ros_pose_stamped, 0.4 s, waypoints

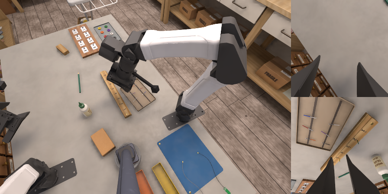R 245 -108 101, 25 26 -93, -74 67 -1, 27. L 320 315 129, 54 -7 -84, -67 -64 -38, 75. Camera -100 -28 628, 45 -21 -87, -42 -91 0
right_pose: {position: {x: 0.2452, y: -0.1082, z: 0.1014}, orientation: {x: -0.399, y: 0.898, z: 0.071, w: 0.172}}
right_gripper: {position: 0.0270}
left_pose: {position: {x: 0.3204, y: 0.3147, z: 0.1289}, orientation: {x: -0.866, y: 0.413, z: -0.268, w: 0.090}}
left_gripper: {position: 0.0750}

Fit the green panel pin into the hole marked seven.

right_pose: {position: {x: 0.2290, y: -0.0620, z: 0.0665}, orientation: {x: -0.468, y: 0.872, z: 0.065, w: 0.130}}
